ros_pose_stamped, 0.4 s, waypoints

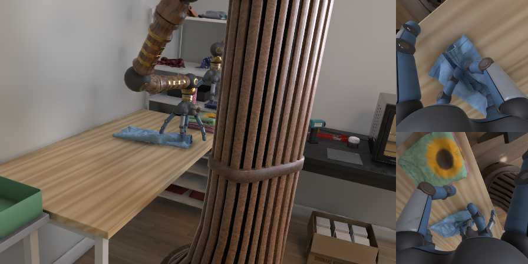R 574 -272 984, 0 0 -100, -78 62 0, 43, tips 0 -31 179, 144 0 159, 0 32 179, -146 0 157. L 462 -23 834, -17 16 -97, -70 67 23, 0, tips 0 11 177, 115 0 177, 0 -8 176, -115 0 177. Base. Camera -981 888 1427, 78 -54 -32, -54 -83 9
right_pose: {position: {x: 0.5743, y: -0.2716, z: 0.9836}, orientation: {x: 0.434, y: -0.901, z: 0.001, w: 0.000}}
right_gripper: {position: 0.0434}
right_thumb: {thumb_x: 0.0000, thumb_y: -0.0315, thumb_z: 0.1788}
right_index: {index_x: 0.1443, index_y: 0.0000, index_z: 0.1592}
right_middle: {middle_x: -0.0001, middle_y: 0.0315, middle_z: 0.1788}
right_ring: {ring_x: -0.1460, ring_y: 0.0000, ring_z: 0.1575}
left_pose: {position: {x: 0.4623, y: -0.0228, z: 0.8341}, orientation: {x: 0.389, y: -0.914, z: -0.108, w: 0.046}}
left_gripper: {position: 0.0000}
left_thumb: {thumb_x: 0.0000, thumb_y: 0.0107, thumb_z: 0.1769}
left_index: {index_x: 0.1153, index_y: 0.0000, index_z: 0.1770}
left_middle: {middle_x: -0.0002, middle_y: -0.0081, middle_z: 0.1763}
left_ring: {ring_x: -0.1152, ring_y: 0.0000, ring_z: 0.1770}
base: {forward: 0.0000, left: 0.0000, turn_left: 0.000}

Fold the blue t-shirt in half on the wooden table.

right_pose: {position: {x: 0.5745, y: -0.2718, z: 0.9834}, orientation: {x: 0.434, y: -0.901, z: 0.001, w: 0.000}}
right_gripper: {position: 0.0436}
right_thumb: {thumb_x: 0.0000, thumb_y: -0.0310, thumb_z: 0.1788}
right_index: {index_x: 0.1465, index_y: 0.0000, index_z: 0.1571}
right_middle: {middle_x: 0.0000, middle_y: 0.0316, middle_z: 0.1787}
right_ring: {ring_x: -0.1458, ring_y: 0.0000, ring_z: 0.1574}
left_pose: {position: {x: 0.4638, y: -0.0256, z: 0.8311}, orientation: {x: 0.392, y: -0.912, z: -0.110, w: 0.048}}
left_thumb: {thumb_x: 0.0000, thumb_y: -0.0086, thumb_z: 0.1638}
left_index: {index_x: 0.1157, index_y: 0.0000, index_z: 0.1769}
left_middle: {middle_x: -0.0001, middle_y: 0.0196, middle_z: 0.1553}
left_ring: {ring_x: -0.1156, ring_y: 0.0000, ring_z: 0.1771}
